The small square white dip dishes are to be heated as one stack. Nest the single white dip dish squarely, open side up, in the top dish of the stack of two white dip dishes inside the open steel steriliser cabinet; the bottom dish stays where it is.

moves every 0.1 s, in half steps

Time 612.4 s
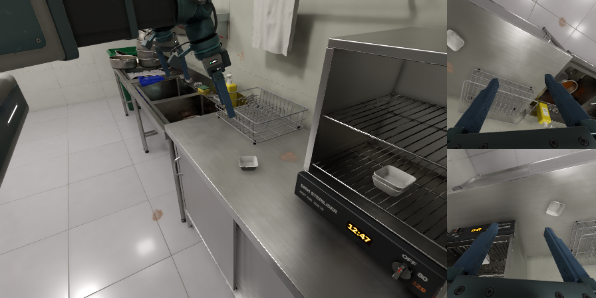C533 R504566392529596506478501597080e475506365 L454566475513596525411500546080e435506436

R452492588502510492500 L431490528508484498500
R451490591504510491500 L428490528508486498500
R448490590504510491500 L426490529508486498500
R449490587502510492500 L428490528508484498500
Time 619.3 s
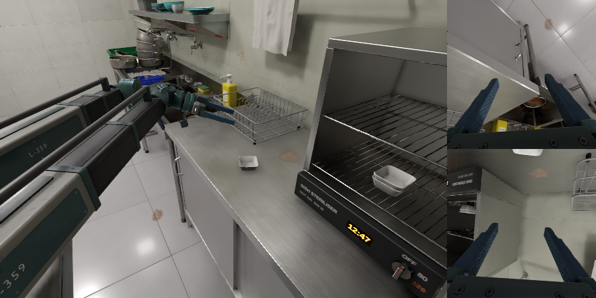C533 R509593440594535501499500600080e447571415 L416628491509591541402500520080e406571440

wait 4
R500494496
R499494494
hold
hold
R499496498
hold
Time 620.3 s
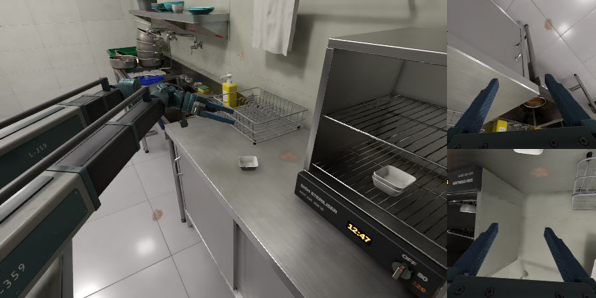C533 R509593440594535501499500600080e446571414 L416628491509591541402500520080e406571440

R499502498 L499502498
R501512497e499516503 L499512498e500516500
R501524497e499528503 L499524498e500528500
R500536496e499536503 L501536497e501536502
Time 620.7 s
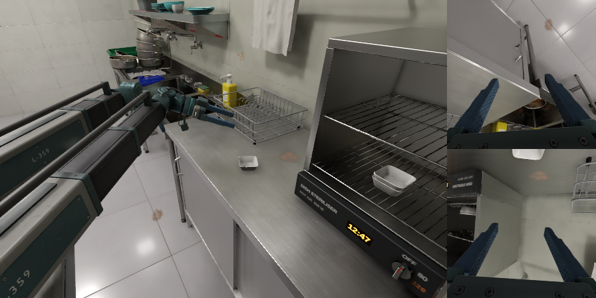C533 R509598440594535501499500600080e446574414 L415633491509591541402500520080e406574440

R498544497e501542502 L501546497e500542504
R499552498e502544503 L499554498e501544509
R499552498e502544503 L499552498e501544509
R501544497e501542502 L500548496e501542502
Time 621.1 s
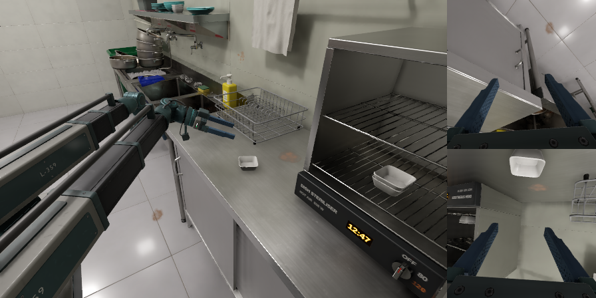C533 R509609440593536501499500600080e447584414 L416643491508591540402500520080e406584441

R501544497e501542502 L500548496e501542502
R499544498e499542503 L499548498e499542503
R498544497e499544503 L499548498e499544503
R498542497e499542503 L499548498e499542503
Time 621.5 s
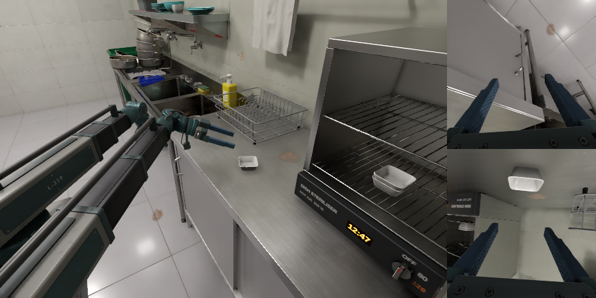C533 R509619440593536501499500600080e447594414 L415653491508591540402500520080e406594441

R499544498e499544503 L499548498e499544503
R499544498e499542503 L499548498e501542502
R501544497e501542502 L501548497e501542502
R501544497e501542502 L501548497e501542502
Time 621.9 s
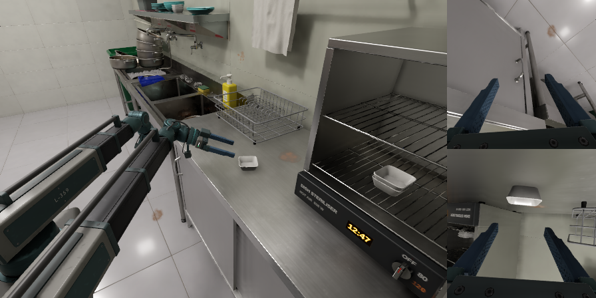C533 R509629440593536501499500600080e447604414 L416663491508591540402500520080e406604441

R501544497e499542503 L501548497e501542502
R499536498e497542502 L499540498e498542497
R498524497e497536502 L499528498e498536492
R498512497e497520502 L499514498e498520497
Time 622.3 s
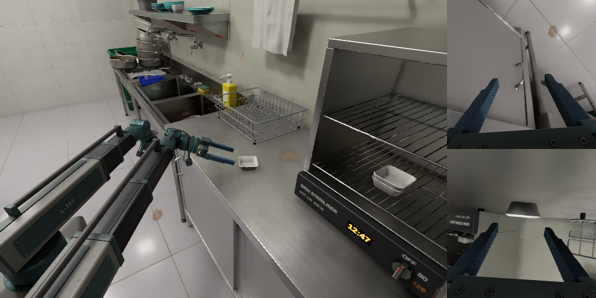C533 R509636440594535501499500600080e446614414 L415671491509591541402500520080e406614440

hold
hold
hold
hold
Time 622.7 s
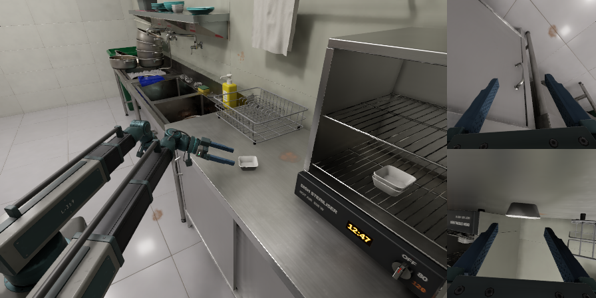C533 R509636440594535501499500600080e446614414 L415671491509591541402500520080e406614440

R521508500501502506500
R540520502500502512500
R550522503498500513500 L501496497
R551518500500500512500
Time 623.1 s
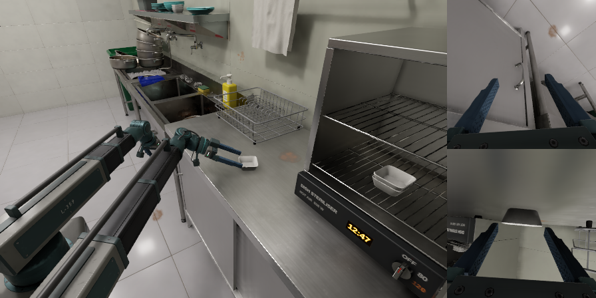C533 R518641441591542500499500600080e454614416 L416671491509591541402500520080e406614440

R545510497
R537502497
R527498498501500502500
R520498498
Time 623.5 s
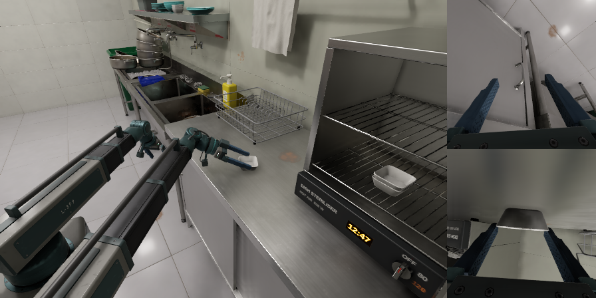C533 R526642441590544500500500600080e462614416 L416671491509591541402500520080e406614440

hold
R502496499
R499496498
hold
R501496497500500500480
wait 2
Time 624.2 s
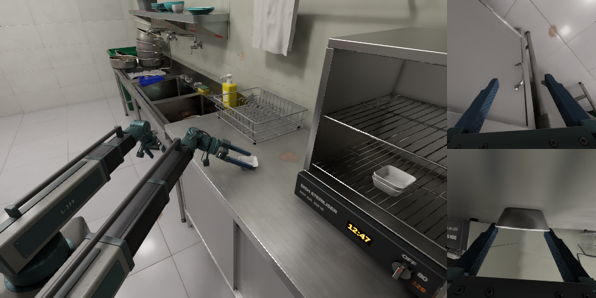C533 R527642441590544500500500600080e464614416 L416671491509591541402500520080e406614440

R498496497
hold
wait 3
R499494498 L499494498
R499484498e500488500 L499484498e500488500
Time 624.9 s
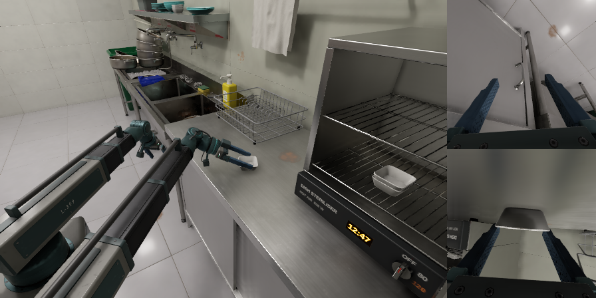C533 R527642441590544500500500600075e464614416 L416671491509591541402500520080e406614440

R499472498e500476500 L499472498e500476500
R499460498e500466500 L499460498e500466500
R501450497e499460498 L499450498e498460497
R501442497e496458498 L501442497e498458492
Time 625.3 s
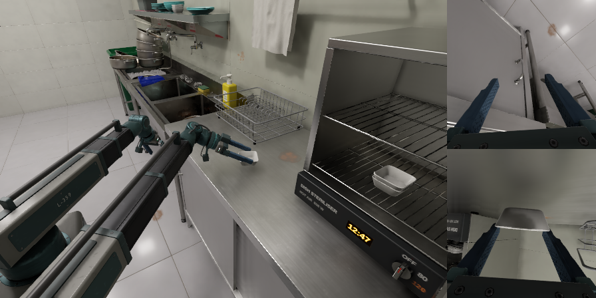C533 R527635441590544500500500600075e463607416 L415664491509590542402500520080e406607440

R498440497e496456498 L500440496e498456492
R498444497e496458498 L498442497e499458494
R499446498e499458498 L499444498e500458500
R501450497e500458500 L499446498e501458502
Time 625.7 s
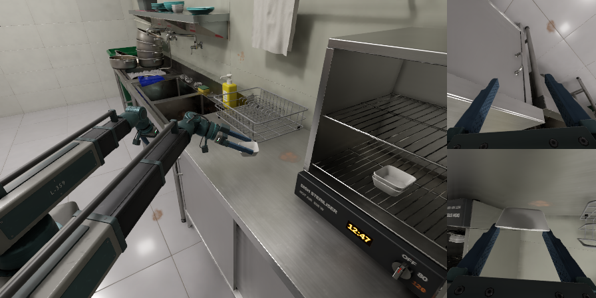C533 R527624441591542500500500600075e463597416 L415653491509590543402500520080e405597439

R501448497e499458498 L499444498e500458500
R499446498e497458499 L499442498e499458498
R499450498e497458499 L501446497e500458500
R498448497e499458498 L501444497e500458500
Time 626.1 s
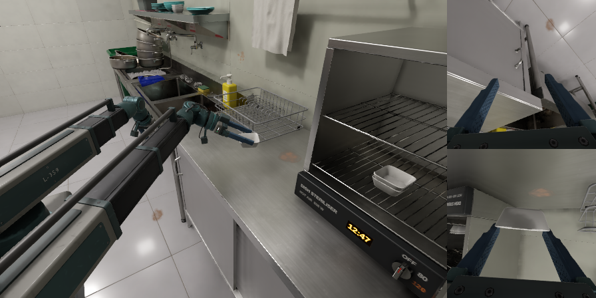C533 R527614441590543500500500600075e463587416 L415643491509590543402500520080e406587439

R500448496e499458498 L499446498e500458500
R499448498e499458498 L499444498e500458500
R499450498e500458500 L499446498e500458500
R499456498e502456499 L500452496e500456504
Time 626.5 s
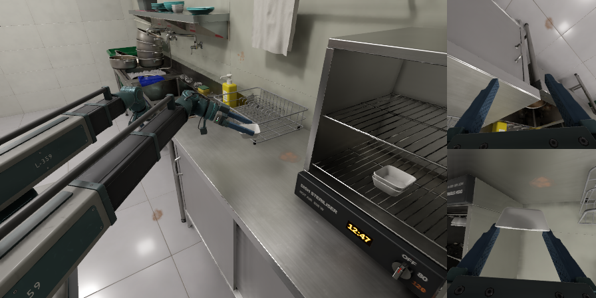C533 R527604441590543500500500600075e463577416 L415634491509590543402500520080e406577439

R500466496e502464499 L500464496e501464506
R501480497e502480499 L499478498e500480504
hold
hold
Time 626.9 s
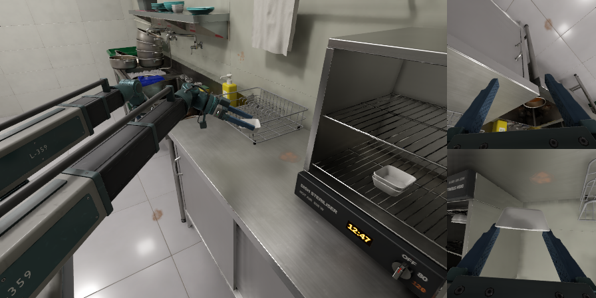C533 R527600441590544500500500600075e464572416 L415629491509591541402500520080e406572440

hold
hold
R504492475501494497500
R511488452500486496500
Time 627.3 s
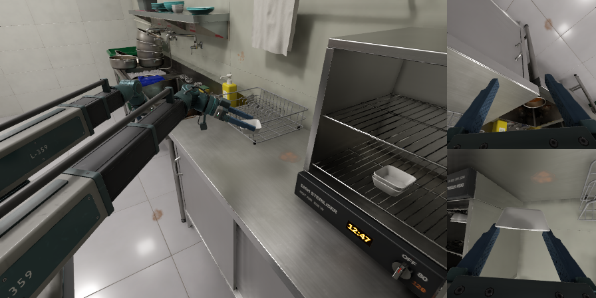C533 R527599438590543503496500600075e464572414 L415629491509591541402500520080e406572440

R517486430500482496500
R524486417501480495500 L501496497
R528484412501478495500
R531484410500480493500
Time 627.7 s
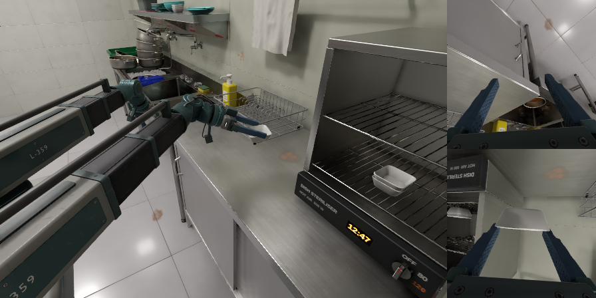C533 R532597422590540516483500598075e467572388 L416629491509591541402500520080e406572440

R532484412501482495500
R536486414501482495500
R543486410501482495500
R545488409502484496500
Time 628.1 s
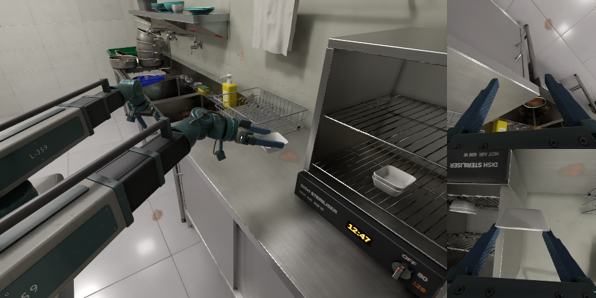C533 R542595400588536531467500594075e474572362 L416629491509591541402500520080e406572440

R547488410502484496500
R551488413501486495500
R556488412502488496500
R559490415502488496500
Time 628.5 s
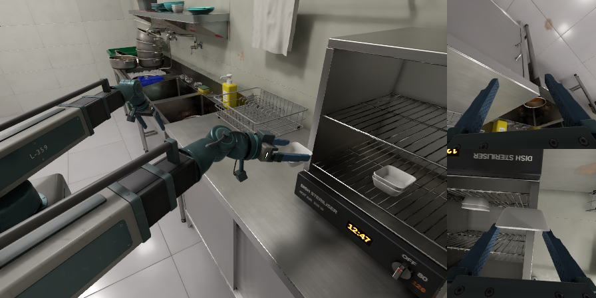C533 R553593381585533541457500590075e483572339 L416629491509591541402500520080e406572440

R564490419502488496500
R568490422502490496500
R575492426501492497500
R580494435501494497500
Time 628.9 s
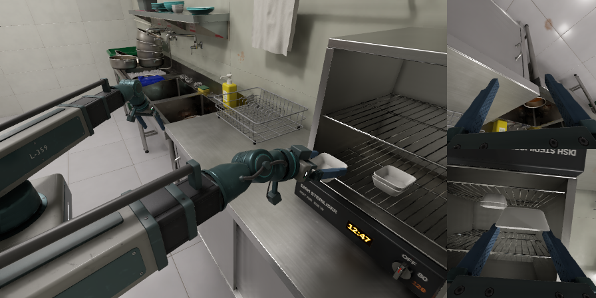C533 R569592365582531547450500587075e496572321 L416629491509591541402500520080e406572440

R586494445501496497500
R592496459
R598498478
R597498497
